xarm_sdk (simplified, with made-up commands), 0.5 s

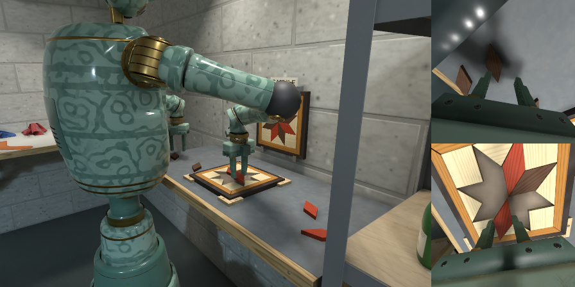R 368 -166 910, 0 0 -100, 100 0 0, 38. L 345 258 912, 0 0 -100, 66 -75 0, 50. Base. Camera -226 -869 1275, 55 79 -26, 81 -58 -2
right.set_servo_cartesian([367.8, -166.4, 910.0, 180.0, 0.1, 89.8])
right.set_gripper_position(292)
left.set_servo_cartesian([344.7, 258.3, 912.2, 179.8, 0.2, 41.2])
left.set_gripper_position(385)
base.move(0.0, 0.0, 0.0)

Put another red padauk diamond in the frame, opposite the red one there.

right.set_servo_cartesian([368.1, -166.5, 909.4, 179.9, 0.0, 89.8])
right.set_gripper_position(275)
left.set_servo_cartesian([338.0, 284.9, 901.2, 179.9, 0.2, 40.7])
base.move(0.2, 0.1, 0.0)
